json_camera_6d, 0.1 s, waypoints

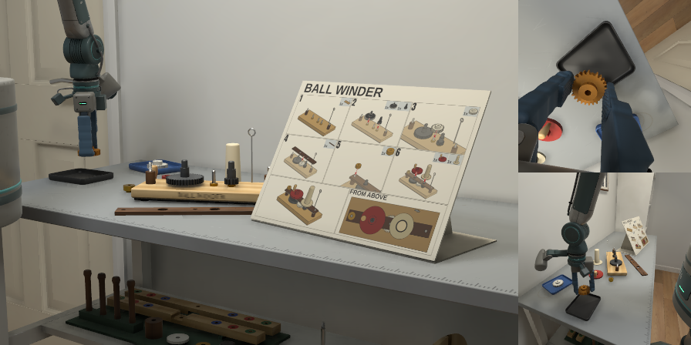R -423 -60 2020, 2 97 24, -4 -24 97, 50. Base. Camera 367, -1 -98 -18
{"arm": {"position": [-0.423, -0.060, 2.020], "rotation": [-0.999, 0.025, -0.033, -0.038, -0.242, 0.970], "gripper": 0.050}, "base": [0.000, 0.000, 0.000]}

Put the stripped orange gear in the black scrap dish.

{"arm": {"position": [-0.442, -0.054, 2.035], "rotation": [-0.999, 0.019, -0.035, -0.039, -0.244, 0.969], "gripper": 0.040}, "base": [0.001, 0.001, 0.000]}
